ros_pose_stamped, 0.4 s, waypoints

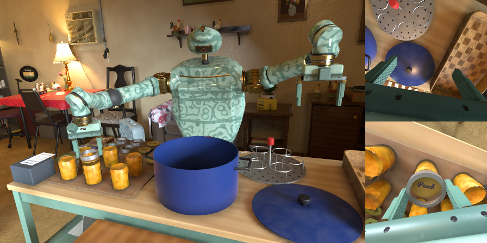R 644 -371 912, -5 0 -100, 40 -91 -2, 70. L 521 433 1083, 0 0 -100, 0 100 0, 110. Base. Camera 1428 198 1282, -93 -24 -28, -23 97 -5
right_pose: {position: {x: 0.6439, y: -0.3708, z: 0.9119}, orientation: {x: -0.978, y: -0.207, z: 0.024, w: 0.003}}
right_gripper: {position: 0.0704}
left_pose: {position: {x: 0.5214, y: 0.4333, z: 1.0832}, orientation: {x: 0.000, y: -1.000, z: 0.000, w: 0.000}}
left_gripper: {position: 0.1100}
base: {forward: 0.0000, left: 0.0000, turn_left: 0.000}

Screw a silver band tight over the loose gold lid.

right_pose: {position: {x: 0.6456, y: -0.3690, z: 0.9049}, orientation: {x: -0.975, y: -0.211, z: 0.067, w: -0.010}}
right_gripper: {position: 0.0583}
left_pose: {position: {x: 0.5217, y: 0.4340, z: 1.0824}, orientation: {x: 0.000, y: -1.000, z: 0.000, w: 0.000}}
